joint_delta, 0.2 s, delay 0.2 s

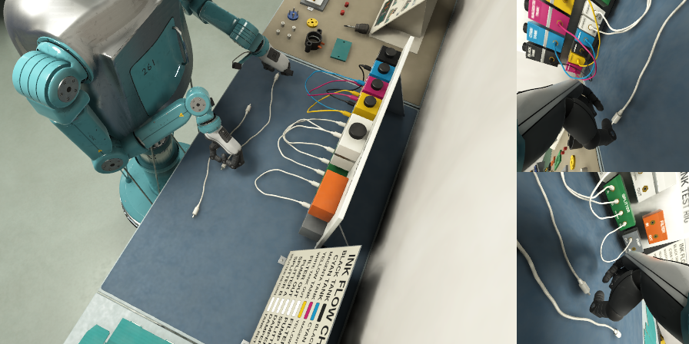R joints 6 1 -51 112 -39 -99 33, 343 -74 33, 0 -38 -93, 100 0 0, 11, tips 17 29 107, 17 66 108, 6 43 74. L joints -14 26 -11 130 -14 -80 21, 343 327 33, -3 37 -93, -100 -9 0, 11, tips 18 -29 107, 18 -65 108, 6 -44 74. Torso joints 392. Base. Camera 605 -533 1088, -14 41 -90, 90 42 6

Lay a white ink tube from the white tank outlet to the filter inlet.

R493480492446480521542501t500499500i500500501m500500500 L496492490461489539510499t500500500i500500499m500500500 B500500500
